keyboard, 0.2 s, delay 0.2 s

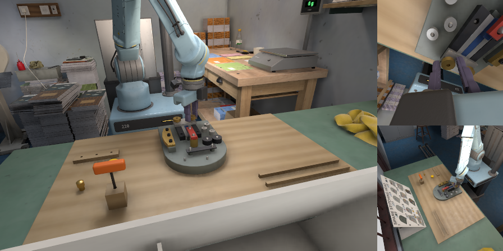R 7 273 640, 0 100 0, -57 0 -82, 29. Camera 349, -2 44 90, 100 4 0

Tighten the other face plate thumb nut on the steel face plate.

> a6 r1 s1 q24
